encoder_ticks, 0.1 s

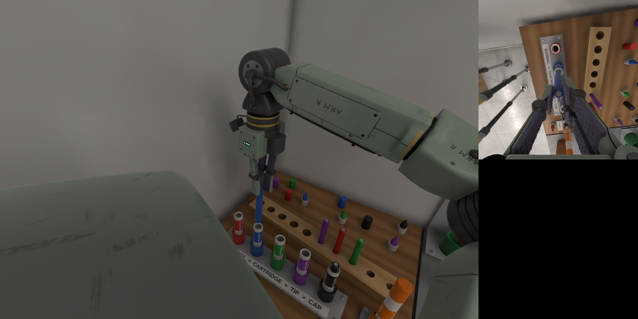R joints -11 115 -73 95 -63 103 6, 430 425 1043, 1 0 -100, 96 29 1, 14. Torso joints 612. Base. Camera 198 80 1364, 39 76 -52, 89 -46 0
1923,3358,1218,3131,1329,3225,2120,14,612,0,0,2048

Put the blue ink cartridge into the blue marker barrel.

1929,3348,1211,3146,1321,3211,2124,10,612,0,0,2048
